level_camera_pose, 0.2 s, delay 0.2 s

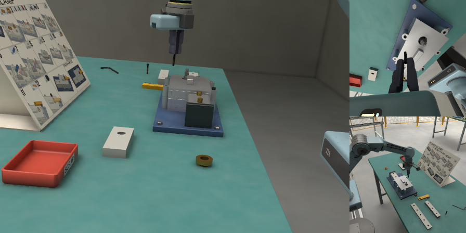R 18 160 1056, 0 100 1, 80 0 60, 8. Base. Camera 317, 3 31 95, 100 -8 0
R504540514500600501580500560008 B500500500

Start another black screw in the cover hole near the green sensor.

R501545498500600500568500573000
